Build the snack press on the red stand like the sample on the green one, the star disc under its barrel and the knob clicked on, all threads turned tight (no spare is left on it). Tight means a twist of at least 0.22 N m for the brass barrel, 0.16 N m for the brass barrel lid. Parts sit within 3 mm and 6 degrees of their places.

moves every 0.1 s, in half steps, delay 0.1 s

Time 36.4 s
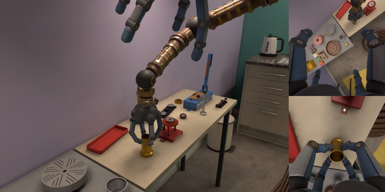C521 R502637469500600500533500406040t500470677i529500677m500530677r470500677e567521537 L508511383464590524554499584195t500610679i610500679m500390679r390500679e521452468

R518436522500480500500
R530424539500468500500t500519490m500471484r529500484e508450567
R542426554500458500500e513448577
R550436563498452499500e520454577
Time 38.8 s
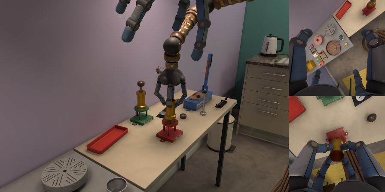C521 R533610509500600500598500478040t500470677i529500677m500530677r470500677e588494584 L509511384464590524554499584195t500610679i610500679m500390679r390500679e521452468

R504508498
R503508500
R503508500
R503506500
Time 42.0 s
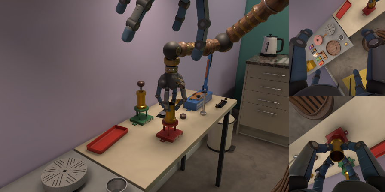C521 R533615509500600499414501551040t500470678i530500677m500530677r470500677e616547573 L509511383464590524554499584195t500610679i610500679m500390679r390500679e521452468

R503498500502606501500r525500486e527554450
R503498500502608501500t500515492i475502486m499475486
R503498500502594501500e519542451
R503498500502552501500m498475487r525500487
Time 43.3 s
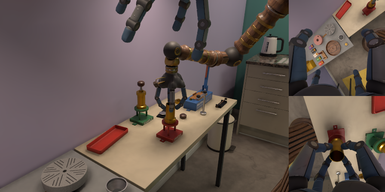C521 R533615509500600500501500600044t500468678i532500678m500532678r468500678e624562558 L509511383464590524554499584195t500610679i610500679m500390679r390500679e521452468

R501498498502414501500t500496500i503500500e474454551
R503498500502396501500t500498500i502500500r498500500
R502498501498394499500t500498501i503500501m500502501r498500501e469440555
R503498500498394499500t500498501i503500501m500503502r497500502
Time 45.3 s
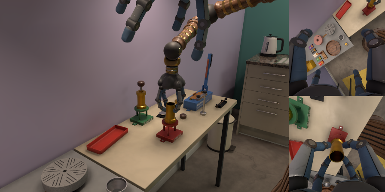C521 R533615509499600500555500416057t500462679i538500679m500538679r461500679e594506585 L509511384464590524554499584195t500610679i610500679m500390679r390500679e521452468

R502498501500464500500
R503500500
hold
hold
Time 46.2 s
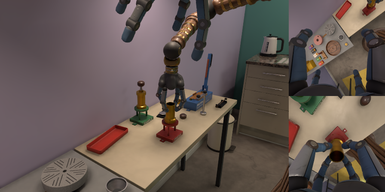C521 R533615509500600500580500440048t500466679i535500679m500534679r465500679e591501585 L509511383464590524554499584195t500610679i610500679m500390679r390500679e521452468

R501500498500510500500t500501500i496500500r504500500
R501500498500544500500t500508496i491500496m500489495r510500496
R503500500500580500500t500515493i482500491m499479490r518500491e517532504
R503500500499594502500t500514493i482501491m499480490
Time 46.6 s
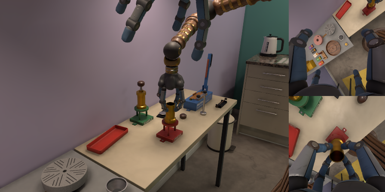C521 R533615509500600500570500428043t500469679i531500679m501531679r468500679e592503585 L509511383464590524554499584195t500610679i610500679m500390679r390500679e521452468

R503498500499598502500t500512494i484501492m499482491r515499492
R503498500500600500500i485501493m499483492r514499494e522546497
R503498500500602500500t500511495i486501493
R501498498500602500500r514499493
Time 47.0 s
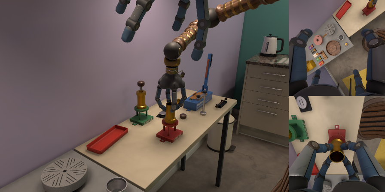C521 R533615509500600500502500400041t500470678i530500678m501530678r469500678e597513585 L509511384464590524554499584195t500610679i610500679m500390679r390500679e521452468

R501498498500602500500e526550490
R503498500500602500500
R503498500500602500500
R503498500500604500500e527554483
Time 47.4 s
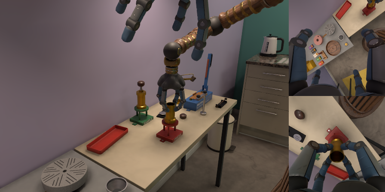C521 R533615509500600500431500428041t500470678i530500678m501530678r470501678e604525583 L509511384464590524554499584195t500610679i610500679m500390679r390500679e521452468

R503498500502604501500
R503498500502602501500i485501493m498482491r514498493
R503498500499604502500e531556471
R503498500499608502500
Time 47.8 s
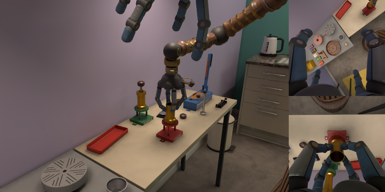C521 R533616509500600500400500498041t500470678i530500678m501530678r470500677e611538578 L509511383464590524554499584195t500610679i610500679m500390679r390500679e521452468

R503498500500608500500e527558460
R503498500500608500500
R503498500502608501500e526556452
R503496500502608501500
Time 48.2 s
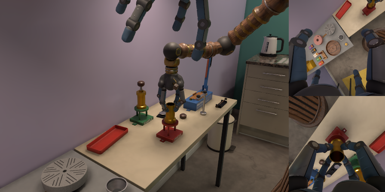C521 R533616509500600499431501573041t500470678i530500678m501530678r470500677e618551570 L509511383464590524554499584195t500610679i610500679m500390679r390500679e521452468

R503498500502608501500e522550443
R503498500500606500500t500512494i485502493
R503496500500606500500e519544438
R503498500502594501500
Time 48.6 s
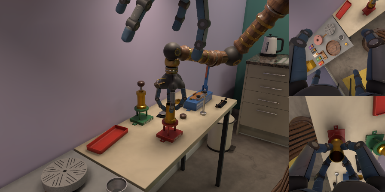C521 R533616509500600499507501600041t500470678i530500678m500530678r470500677e624563557 L509511383464590524554499584195t500610679i610500679m500390679r390500679e521452468

R504498498502552501500
R504496498502516501500t500513494i484502493m498481491r516499493
Rt500514494i483502492
hold
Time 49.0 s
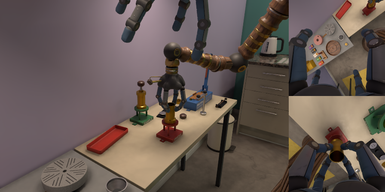C521 R533616509499600499550501586041t500470678i530500678m500530678r470500677e627569549 L509511383464590524554499584195t500610679i610500679m500390679r390500679e521452468

Rt500509496i489501495m499487494r511499495
R503496500501496498500t500502499i497500499m500497499r503500499
Rt500499500i501500500m500501500r499500500
R502498497500496500500t500499500i501500500m500501500r499500500
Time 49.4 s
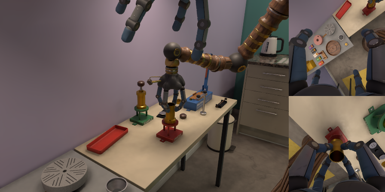C521 R533616509500600500550500587042t500469679i531500678m500531678r469499678e627569549 L509511383464590524554499584195t500610679i610500679m500390679r390500679e521452468

Rt500498500i502500500m500502500r498500500
R503498500500496500500t500498500i502500500m500502500r498500500
R503498500500482500500t500495500i505500500m500506500r495500500e491488518
R501498498500444500500t500495500i506500500
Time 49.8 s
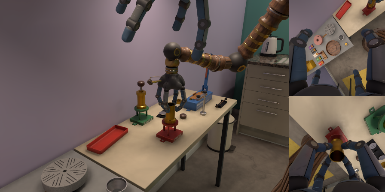C521 R533616509500600500547500588047t500466679i534500678m500533679r467499678e627568549 L509511383464590524554499584195t500610679i610500679m500390679r390500679e521452468

R500498500500410500500i504500500r496500501e477458558
R502498501500396500500
R503498502500394500500e473446563
R503498500500394500500
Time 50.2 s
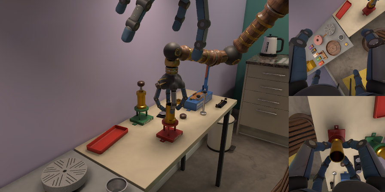C521 R533616509500600501481499598057t500462679i538500678m501538679r462499679e623561560 L509511383464590524554499584195t500610679i610500679m500390679r390500679e521452468

R503498500498396499500e468442553
R503498500498396499500
R502498501498394499500e467438545
R503498500498394499500
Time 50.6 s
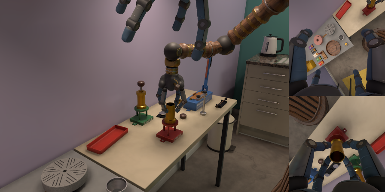C521 R533616509499600501416499554057t500462679i538500678m501538679r462499679e616548572 L509511383464590524554499584195t500610679i610500679m500390679r390500679e521452468

R502498501500396500500e465438534
R501498498500396500500
R501496498498396499500e464440525
R503498500498394499500
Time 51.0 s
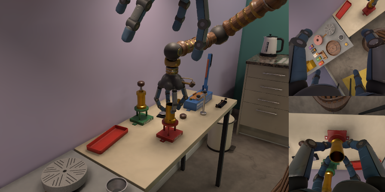C521 R533616509499600501403499476057t500462679i538500678m501538679r462499679e609535579 L509511384464590524554499584195t500610679i610500679m500390679r390500679e521452468

R502498501500396500500e466442517
R502498501500398500500
R501498498500400500500
R503498500500400500500e468448505
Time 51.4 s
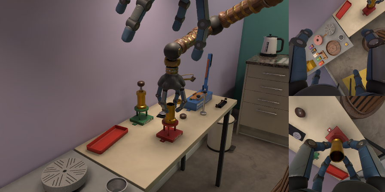C521 R533616509499600500450500414057t500462679i538500678m501538679r462499679e602522584 L509511384464590524554499584195t500610679i610500679m500390679r390500679e521452468

R503496500500400500500
R501496498500400500500
R503498500501400498500e471454498
R502498501501400498500
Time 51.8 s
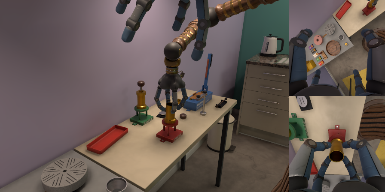C521 R533616509499600500524500403057t500462679i538500678m501538679r462499679e596511585 L509511384464590524554499584195t500610679i610500679m500390679r390500679e521452468

R501498498500402500500e474456494
R503498500500434500500
R503498500500476500500
hold
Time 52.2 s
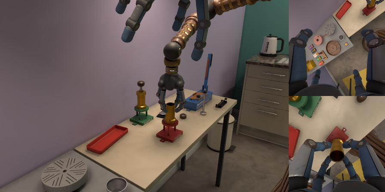C521 R533616509500600500574501433057t500462679i538500678m501538679r462499679e591502584 L509511383464590524554499584195t500610679i610500679m500390679r390500679e521452468

hold
Rt500502500m499498500r502501500
Rt500505500i496500501m499495500r505501500
R501498498500502500500t500505500
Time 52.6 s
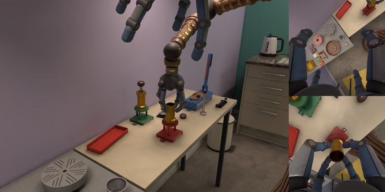C521 R533616509500600500574500433055t500463679i538500678m500538679r463500679e591502584 L509511384464590524554499584195t500610679i610500679m500390679r390500679e521452468

Rt500505500i496500500m500495500r505500500
R503500500500502500500t500504500i494500500m500495500r505500500
R503500500500510500500t500503499i495500498m500496498r504500498
R503498500500542500500t500508496i487500494m500488494r512500494
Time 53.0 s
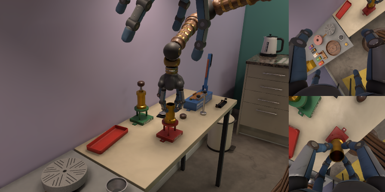C521 R533616509500600500572500431044t500468679i533500679m500532679r468500679e591502584 L509511383464590524554499584195t500610679i610500679m500390679r390500679e521452468

R503498500499578502500t500514493i480500490m500481490r519499490
R503498500499594502500r519499491e523540503
R503498500500596500500t500515493i479500490m500479490r521499490
R503498500500596500500t500516492i479500489m500478489r522499488
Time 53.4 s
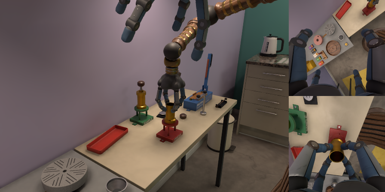C521 R533616509500600500522500403041t500470678i530500678m500530678r470500678e595509585 L509511384464590524554499584195t500610679i610500679m500390679r390500679e521452468

R503496500500598500500e524546496
R503496500500598500500t500515492r522499489
R503496500500596500500
R503496500499596502500e526548490
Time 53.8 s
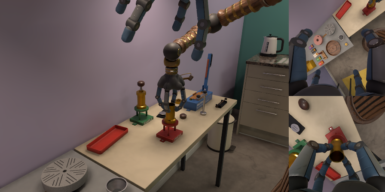C521 R533616509500600500450500413041t500470678i530500678m500530677r470500678e600519584 L509511383464590524554499584195t500610679i610500679m500390679r390500679e521452468

R503496500499596502500
R504496498500596500500t500516492i478500488m500477488r523499488
R504496498500596500500e525550479
R501496498500596500500i477499488
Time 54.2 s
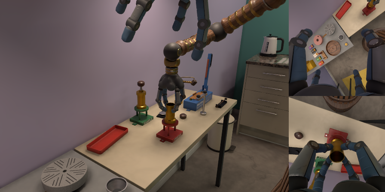C521 R533616509500600500405500470041t500470678i530500678m499530677r470500678e607531581 L509511384464590524554499584195t500610679i610500679m500390679r390500679e521452468

R501496498500596500500
R504496498500596500500e527552470
R504496498502596501500
R502496497502596501500e524550463
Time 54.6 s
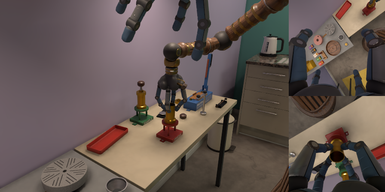C521 R533616509500600500409500542041t500470678i530500678m500530677r470500678e614543575 L509511384464590524554499584195t500610679i610500679m500390679r390500679e521452468

R501496498499592502500
R503496500499570502500
R504496498502548501500e506522479
R501496498502538501500
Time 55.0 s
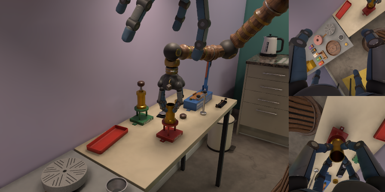C521 R533616509500600499449500586041t500470678i531498678m502530677r471502677e620554567 L509511384464590524554499584195t500610679i610500679m500390679r390500679e521452468

R501496498500534500500i477503488m496477488r522495488
R501496498500526500500
R501496498500516500500i477506488m494478489r522493489
R501496498500514500500
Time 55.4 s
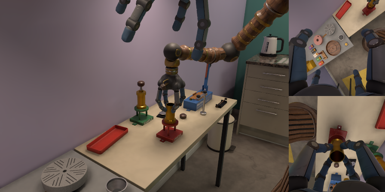C521 R533616509500600500469500595040t500470678i531497678m503530677r471504677e621557564 L509511384464590524554499584195t500610679i610500679m500390679r390500679e521452468

R501496498502514501500i477507488m493478488r522491488
R501496498502514501500
R501496498500514500500
R501496498500514500500e497500498
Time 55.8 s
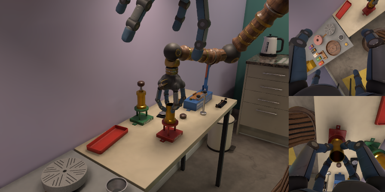C521 R533616509500600500478500597041t500470678i531498678m502530677r471503677e622559562 L509511384464590524554499584195t500610679i610500679m500390679r390500679e521452468

R501496498500514500500i477508488m492478488r522490488
R503498500500500500500
hold
hold
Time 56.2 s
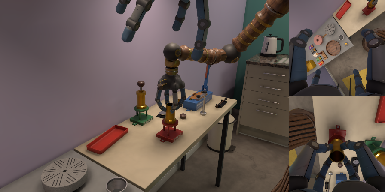C521 R533616509500600500480500598040t500470678i531498678m502530677r470502677e622559562 L509511384464590524554499584195t500610679i610500679m500390679r390500679e521452468

Ri478509488m491478488r522489488
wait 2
R503498500500506500500
R503498500500512500500i478510488m490477488r523489487
R503498500500514500500
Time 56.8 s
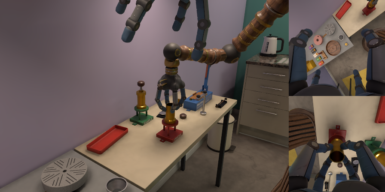C521 R533616509500600500481500598040t500470678i530498677m502530677r470502678e622559562 L509511383464590524554499584195t500610679i610500679m500390679r390500679e521452468

R503498500500514500500
R503498500502512501500
Ri478511488m489477488r523488487
hold
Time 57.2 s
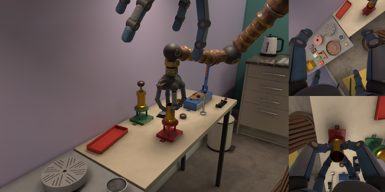C521 R533616509500600500487500599040t500470678i530498677m502530677r471501677e622560561 L509511383464590524554499584195t500610679i610500679m500390679r390500679e521452468

hold
Rt500511495i485504493m496485493r516496493
R503498500500504500500t500503499i496502499m498496499r504499499
Rt500499500i501500500m500501500r499500500
R501494498t500499500i501501500m499501500r499500500
R501474498t500498499i501501499m499502499r498499499
R503452502t500498499i502501499m499502499r498500499e488488511
R511446509499502504500t500495500i505501500m499505500r494499500e493476531
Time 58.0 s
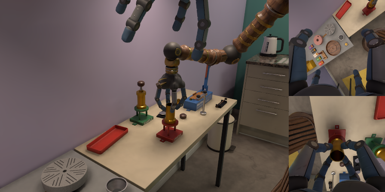C521 R533614509500600500488500599045t500468678i533498678m502533678r468501678e622560561 L509511383464590524554499584195t500610679i610500679m500390679r390500679e521452468

R517452517501502508500t500495501i505501501m499505501r494499501e507468549
R532468531502500517500t500495501i504501501m499504501r495499501e537466566
R545484543503498525500m499503501e569464581
R552490550503498528500r498500501e585456586
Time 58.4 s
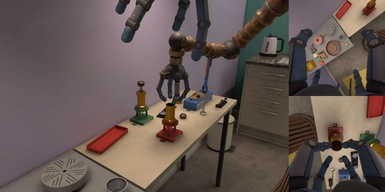C521 R536604513492600501489498599055t500463678i538499678m501537678r463500678e626554571 L508511383464590524554498584195t500610679i610500679m500390679r390500679e521452468

R559494555508496532500e595440589
R562500557511496537500e604426591
R567504561514498540500e614430576
R573506569518498538500e629448550
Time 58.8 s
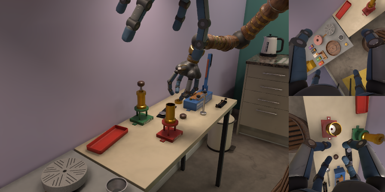C521 R547603525466594507488488599058t500461678i538499678m500539679r461500679e647541591 L509511384464590524554499584195t500610679i610500679m500390679r390500679e521452468

R579506574522498527500i501501500e637466525
R583508579517498504500e606462518
R580510582511498480500e567450522
R573512584500498459500e538450523
